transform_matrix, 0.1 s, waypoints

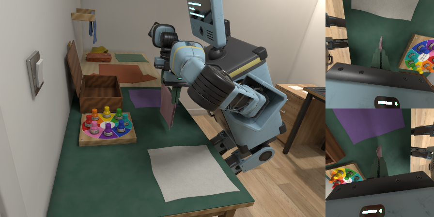R 345 -109 173, 0 -1 -100, -100 -3 0, 2. L 342 118 171, -1 0 -100, 100 1 -1, 2. Base. Camera 591 934 551, -22 -87 -44, -98 19 11
right matrix: 0.025 -1.000 0.003 0.345 -1.000 -0.025 -0.008 -0.109 0.008 -0.003 -1.000 0.173; gripper: 0.002
left matrix: -0.015 1.000 -0.007 0.342 1.000 0.015 0.000 0.118 0.000 -0.007 -1.000 0.171; gripper: 0.002
base: 0.000 0.000 0.000

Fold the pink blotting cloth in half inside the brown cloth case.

right matrix: 0.036 -0.999 -0.003 0.345 -0.999 -0.036 -0.001 -0.110 0.001 0.003 -1.000 0.172; gripper: 0.003
left matrix: -0.016 1.000 -0.004 0.342 1.000 0.016 -0.001 0.117 -0.001 -0.004 -1.000 0.171; gripper: 0.003
base: 0.003 -0.026 0.000
